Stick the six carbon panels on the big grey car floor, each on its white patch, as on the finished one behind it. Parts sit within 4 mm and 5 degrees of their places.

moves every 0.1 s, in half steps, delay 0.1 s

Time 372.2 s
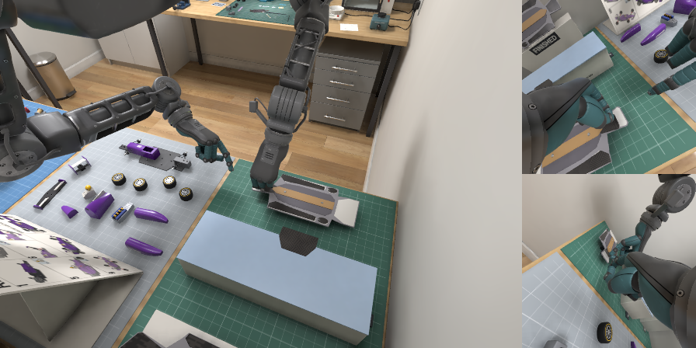C548 R460640384500589454593483467000t533578595i529610621m506540564r490538558e385580341 L496643371497597524540479589000t515451622i516440624m506455562r490457556e532557461

L504500499505500511500
hold
hold
hold
L499498503
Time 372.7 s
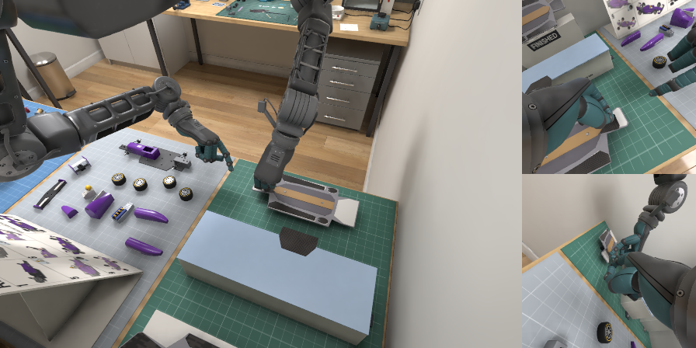C548 R460640384500589454593483467000t533578595i529610621m506540564r490538558e385580341 L497642371489596527541480589000t515451622i516440624m506455562r490457556e532556460

L499496503
L499496503
L497498502
L495498503
L492498506
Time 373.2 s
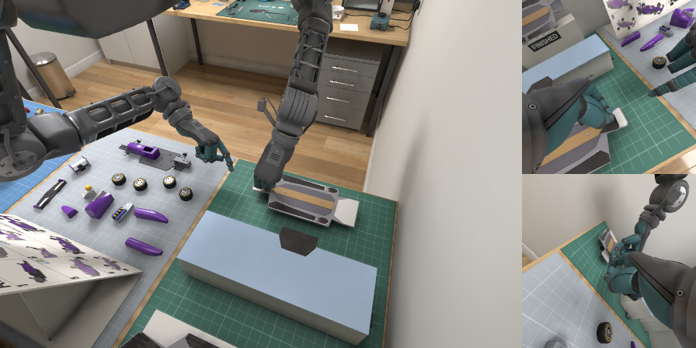C548 R460640384500589454593483467000t533578595i529610621m506540564r490538558e385580341 L497642371489596527541480589000t515451622i516440624m506455562r490457556e532556460

L489500505
L489500505i502512496
Li502511496
L497498499
hold
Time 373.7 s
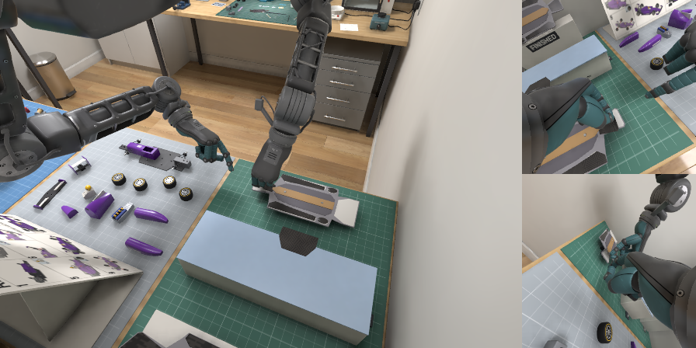C548 R460640384500589454593483467000t533578595i529610621m506540564r490538558e385580341 L495642372489596527541480589000t515452622i516441624m506455562r490457556e532556461

hold
L496500501
L494500502
L489500502
L492500503
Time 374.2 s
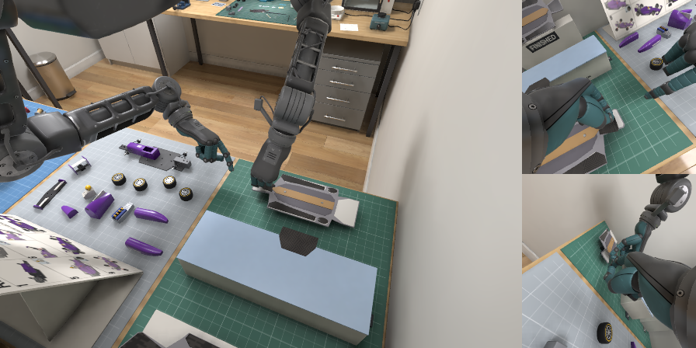C548 R460640384500589454593483467000t533578595i529610621m506540564r490538558e385580341 L495642372489596527541480589000t515452622i516441624m506455562r490457556e532556461

L494500502498500494500
L494500502497500488500
L492500503494500485500
L495500503494500485500
L497500502496500491500
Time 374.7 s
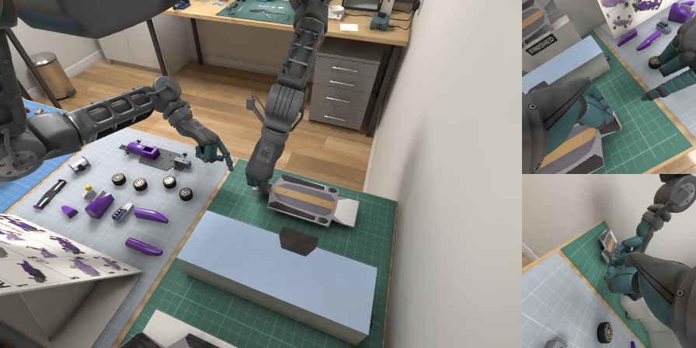C548 R460640384500589454593483467000t533578595i529610621m506540564r490538558e385580341 L493642373497597524540479589000t515452622i516441624m506455562r490457556e531557462

L500500500498500497500
hold
L500500500
hold
L499504498
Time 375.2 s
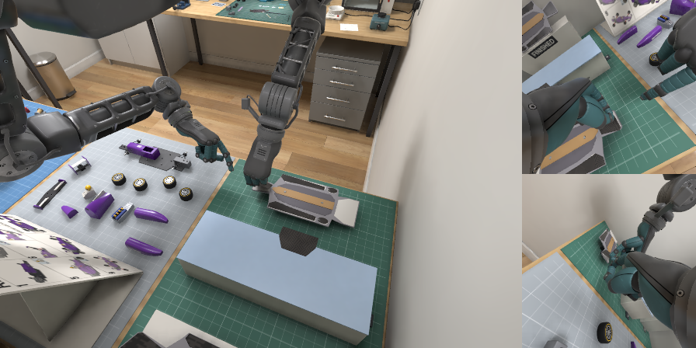C548 R460640384500589454593483467000t533578595i529610621m506540564r490538558e385580341 L493642373500597523539479590000t515452622i516441624m506455562r490457556e531557463

L498506497
L496506498
L496504498e503498493
L499504498
hold
